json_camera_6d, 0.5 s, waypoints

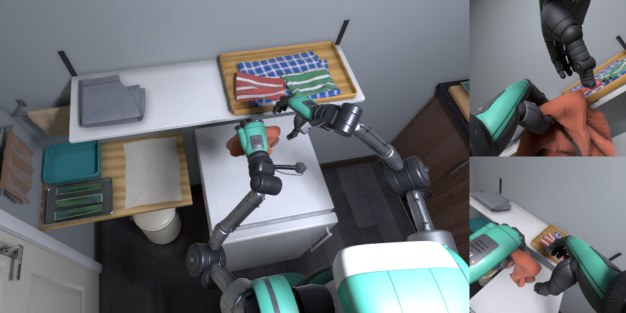R 142 -97 942, -33 39 86, -39 -89 25, 72, tips 15 3 124, 21 90 126, 4 90 125, -12 90 122, -27 92 108. L 52 -85 975, -16 -27 95, 11 95 29, 3, tips 15 -28 124, 20 -46 124, 4 -46 125, -13 -47 122, -28 -49 109. Base. Camera 1360, 4 -47 -88
{"right": {"position": [0.142, -0.097, 0.942], "rotation": [-0.860, 0.245, -0.447, -0.385, -0.887, 0.254], "gripper": 0.072, "thumb": [0.015, 0.003, 0.124], "index": [0.021, 0.090, 0.126], "middle": [0.004, 0.090, 0.125], "ring": [-0.012, 0.090, 0.122], "little": [-0.027, 0.092, 0.108]}, "left": {"position": [0.052, -0.085, 0.975], "rotation": [0.982, -0.147, 0.122, 0.106, 0.952, 0.287], "gripper": 0.003, "thumb": [0.015, -0.028, 0.124], "index": [0.020, -0.046, 0.124], "middle": [0.004, -0.046, 0.125], "ring": [-0.013, -0.047, 0.122], "little": [-0.028, -0.049, 0.109]}, "base": [0.000, 0.000, 0.000]}

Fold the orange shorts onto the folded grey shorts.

{"right": {"position": [0.135, -0.090, 0.952], "rotation": [-0.860, 0.245, -0.447, -0.385, -0.887, 0.254], "gripper": 0.072, "thumb": [0.015, 0.003, 0.124], "index": [0.021, 0.090, 0.126], "middle": [0.004, 0.090, 0.125], "ring": [-0.012, 0.091, 0.122], "little": [-0.027, 0.092, 0.108]}, "left": {"position": [0.051, -0.084, 0.974], "rotation": [0.983, -0.145, 0.115, 0.108, 0.954, 0.279], "gripper": 0.000, "thumb": [0.017, -0.048, 0.117], "index": [0.019, -0.035, 0.119], "middle": [0.005, -0.041, 0.122], "ring": [-0.013, -0.048, 0.122], "little": [-0.028, -0.050, 0.109]}, "base": [0.000, 0.000, 0.000]}
